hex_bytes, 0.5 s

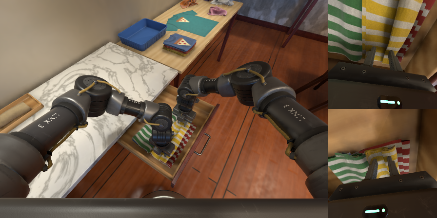R 104 730 427, 0 100 -1, 82 0 -57, 28. L -9 730 260, 0 100 0, 82 0 -57, 36. Base. Head 0 54. Camera 1464, 0 81 58, 100 0 0

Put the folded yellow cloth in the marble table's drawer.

8007FE836800800800BEC7F87F282D800800800B2E800800800800800
